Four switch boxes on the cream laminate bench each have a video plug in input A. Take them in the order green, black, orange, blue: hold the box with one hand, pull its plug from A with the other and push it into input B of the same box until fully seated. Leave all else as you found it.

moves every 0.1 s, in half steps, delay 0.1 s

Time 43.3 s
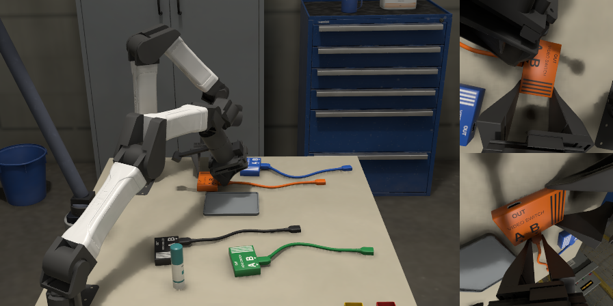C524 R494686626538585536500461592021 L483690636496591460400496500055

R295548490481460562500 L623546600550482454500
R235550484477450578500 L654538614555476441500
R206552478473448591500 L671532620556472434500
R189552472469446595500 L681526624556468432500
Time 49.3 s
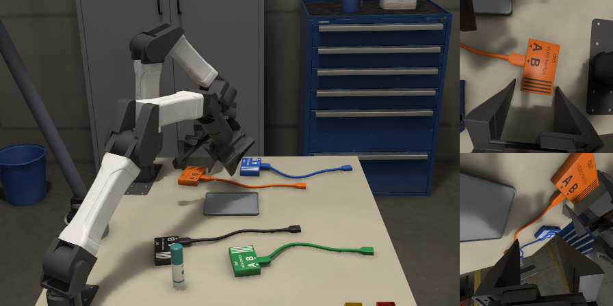C524 R495672622535577553438477575075 L473686645485590460403494523075

R512498520498466479500 L575422540500550460500
R512508523498466479500 L590438537498562453500
R509512523497470480500 L595460529498568451500
R507514521497474483500 L599476524499570452500
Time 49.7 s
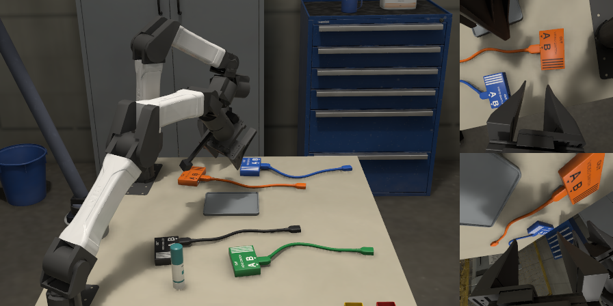C524 R497670626534573559422486561075 L486673652496593463415517551036

R506512520498476484500 L603488517501570450500
R506510520500478486500 L606496512502570449500
R503510520500482486500 L606506503504568450500
R503516520498484487500 L606514495505564455500
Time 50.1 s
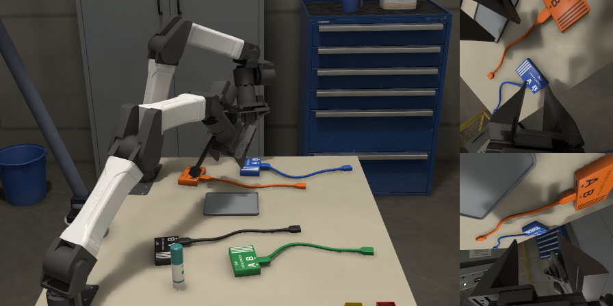C524 R499672629532571563413496548075 L506670656510592462458538582036

R502522518500486492500 L586522489504550465500
R502526516500490494500 L562524488504536473500
R499520510 L535518490501520484500
R499514504 L518510493500510492500
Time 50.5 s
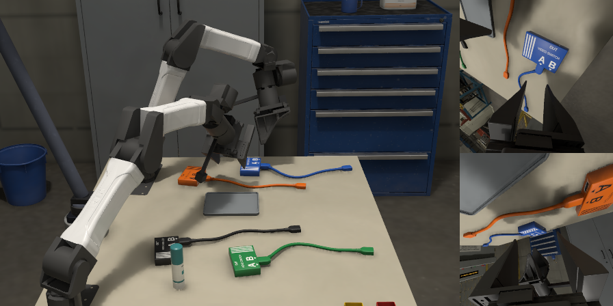C524 R499675632531569566409502541075 L522673655520589460499541591036

hold
R497512503
hold
hold
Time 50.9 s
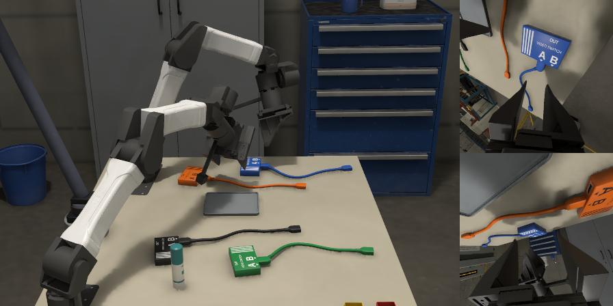C524 R500675632531568566409503541075 L525674655521589459504541591036

L501506496
L500526492499502501500
L494546486499502504500
R497508503 L493554482
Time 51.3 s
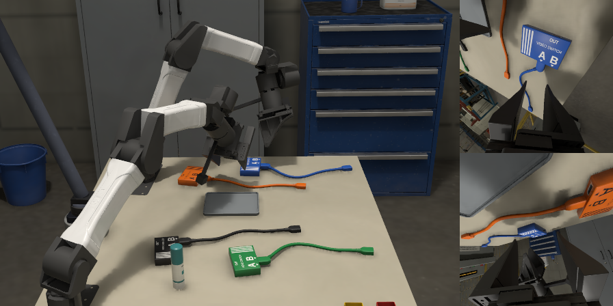C524 R500675632531568566409503541075 L525675654521589459504541591036

L494550480500502503497
R497510503 L497538483
L498530487500500503500
R497512506 L497528492
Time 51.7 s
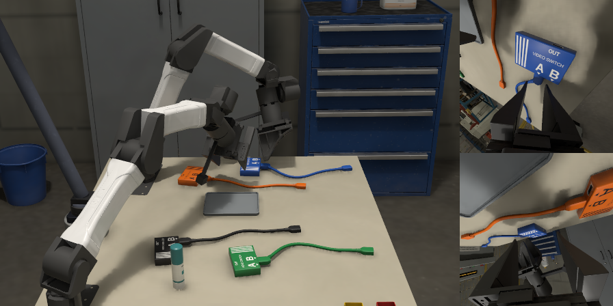C524 R500675632531568566409503541075 L524684651519589459505541591033

R499514504 L496528496
R500512503 L494524500503500503500
R497508506 L496518501504500504467
R497506506500496500500 L494518503
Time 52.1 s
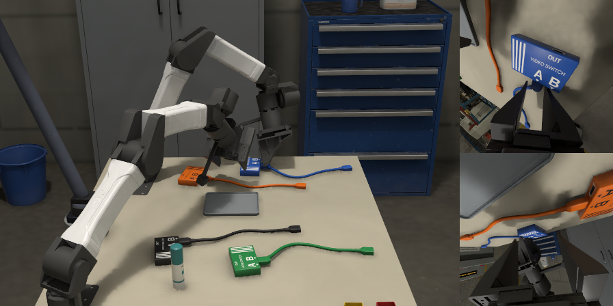C524 R501677632531569566409503541075 L523688650519589458504541591032

R497508506 L494516500503502503500
R499510504 L493502487499508501500
R500510503 L486492475494514500500
R500508503 L478490462494522500500
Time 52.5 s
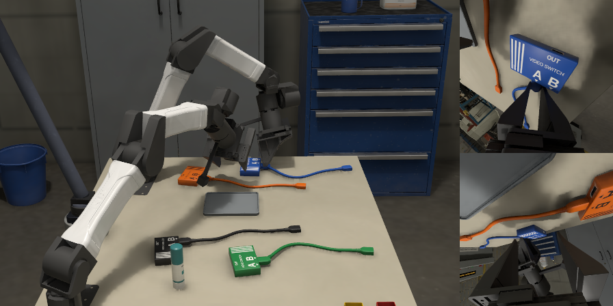C524 R501677633531568566408503540075 L523688650518589459505541591020

R501508504 L471492455496528501500
R501510504 L470492454497532500500
L467494457497532500500
R500508500 L471494464497526500500
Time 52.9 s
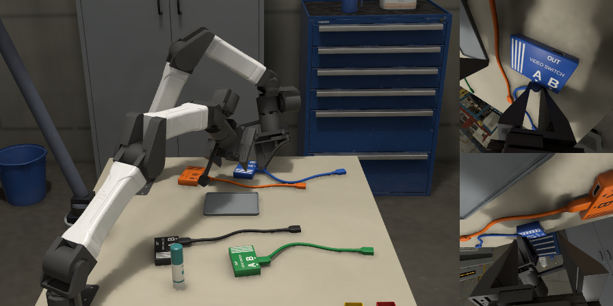C524 R501678634531568566408503540075 L519688643511589455521542588020

R500508500 L477496472497518503500
R501510501 L487500485499510501500
L493502496501506501500
hold
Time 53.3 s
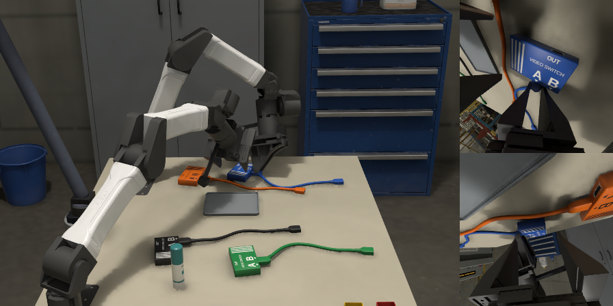C524 R501678634531568566408503540075 L516688639506589454532542585020

hold
hold
R506514500497500500500
R511520503499502501500
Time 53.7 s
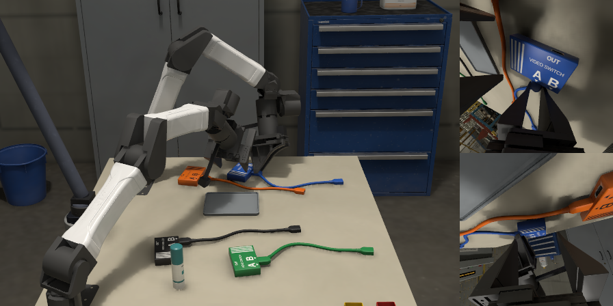C524 R501678634531568566408503540075 L516688639505589454533542585020

R514526503500502500500
R513528501500502500500
R509530503
R504532501499502501500
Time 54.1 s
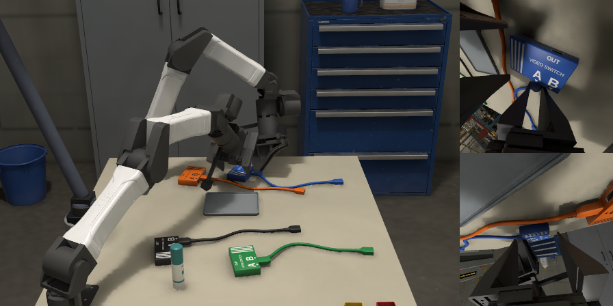C524 R504681634532568566409503541075 L516688639506589454533542585020

R503536497496502501500
R503538494
R504534493496502501500
R504528490
